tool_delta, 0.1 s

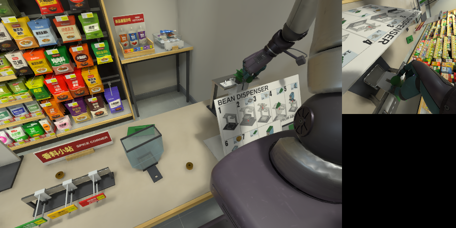R 341 364 685, 6 85 53, -92 25 -31, 15, tips 21 26 124, 17 68 125, 7 45 63, -10 43 56, -22 42 51. Base. Camera 1419, -4 63 77, 100 6 0

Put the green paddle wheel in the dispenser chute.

R502500503495489489485t498531488i503470488m500500500r500500500l500500500 B500500500
